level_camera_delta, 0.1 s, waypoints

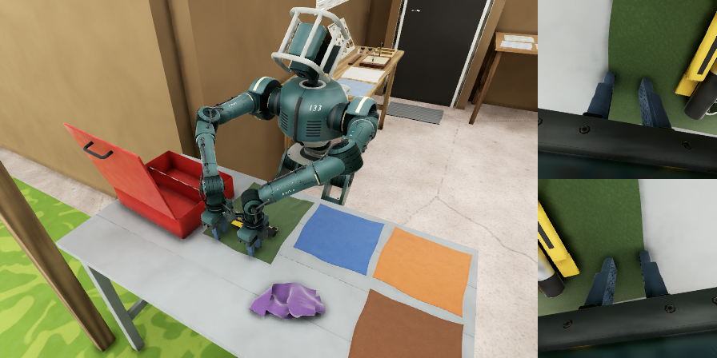R -189 816 768, 0 100 0, -53 0 -85, 30. L -66 817 695, -1 100 0, 54 1 84, 31. Base. Camera 833, -1 60 80, 100 2 0

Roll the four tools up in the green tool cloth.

R500504500500500500500 L500504500500500501500 B500500500
